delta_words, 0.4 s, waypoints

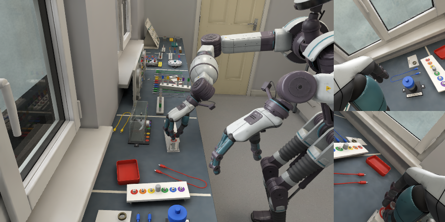R 65 684 1028, -10 100 -1, -92 -9 -37, 4, tips 22 45 152, 34 70 154, 9 69 154. L 218 469 585, 0 100 0, 94 0 34, 119, tips 22 14 152, 30 -130 154, 6 -130 154. Base. Camera 777, 2 48 88, 100 -4 0

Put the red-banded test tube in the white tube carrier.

R left 1 down 3 tipaway 0 open 2t500499500i500501500m500501500 L right 0 B500500500
